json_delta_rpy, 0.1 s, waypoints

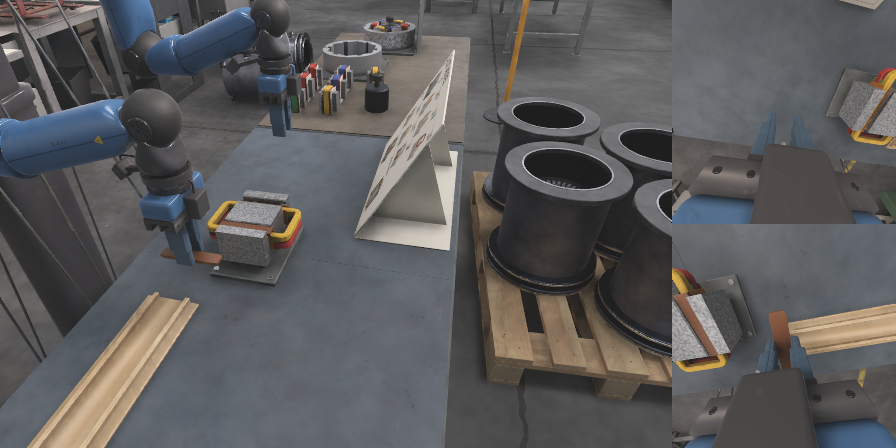R 336 -223 124, 0 -1 -100, -14 -99 1, 20. L 413 148 167, 0 0 -100, -13 -99 0, 25. Base. Camera 640 -744 583, -10 79 -60, 99 11 -3

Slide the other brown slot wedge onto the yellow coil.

{"right": {"position": {"x": -11.7, "y": 97.0, "z": 6.2}, "rotation": {"roll": 0.6, "pitch": -0.2, "yaw": 0.0}, "grip": 0.00}, "left": {"position": {"x": -0.3, "y": 0.1, "z": -0.5}, "rotation": {"roll": -0.1, "pitch": -0.1, "yaw": 0.0}}, "base": {"forward": 0.0, "left": -0.1, "turn_left": 0.0}}
